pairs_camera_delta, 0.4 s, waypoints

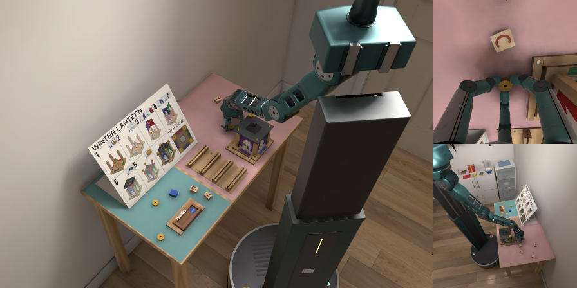R 65 -82 1936, -1 63 78, 34 73 -59, 23, tips 0 -18 153, 18 10 153, -18 10 153. Base. Camera 1469, 1 -63 -78

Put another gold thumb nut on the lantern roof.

position x=+0 y=+0 z=-1 rotation rx=-0.1 ry=+0.1 rz=+0.0 grip=-18 thumb thumb_x=+0 thumb_y=+13 thumb_z=-7 index index_x=-17 index_y=-10 index_z=-10 middle middle_x=+17 middle_y=-10 middle_z=-10 | base forward=+0 left=+0 turn_left=+0.0
